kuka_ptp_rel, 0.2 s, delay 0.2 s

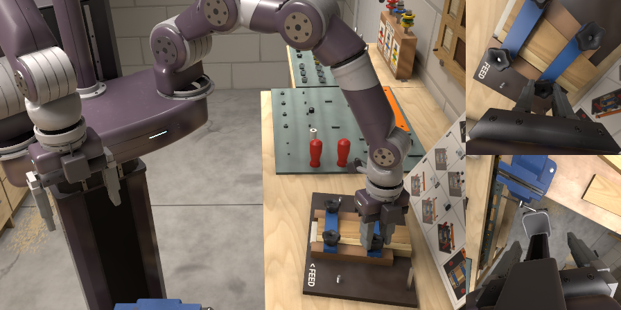R joints -11 -10 33 118 0 39 11, 321 -139 1162, 0 0 -100, 0 -100 0, 94. L joints 25 54 27 68 0 31 -42, 478 383 930, 0 0 -100, 29 96 0, 35. Torso joints 861. Base. Camera 957 -245 1630, -72 44 -54, 55 84 -4

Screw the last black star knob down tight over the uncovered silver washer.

L: PTP_REL {A1 -0.22, A2 -0.06, A3 0.08, A4 0.03, A5 -0.83, A6 -0.12, A7 -23.44}
L: GRIP(0.1)
